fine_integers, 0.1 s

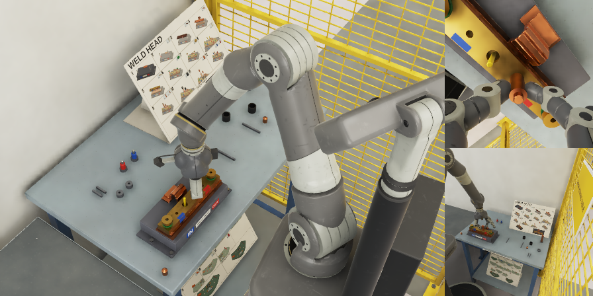R 452 -130 120, 4 -5 -100, 59 -81 6, 12, tips 0 -20 175, 30 95 176, 0 15 177, -30 95 176. Camera -69 748 1446, 29 -59 -75, -89 -45 0
45240,-13005,12025,29301,9576,346,1173,0,-1999,17506,3034,9471,17603,0,1504,17734,-3034,9500,17637

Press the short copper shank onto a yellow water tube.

45240,-13002,11421,29300,9573,344,0,0,144,16549,3034,9463,17610,0,-1772,16000,-3034,9463,17653
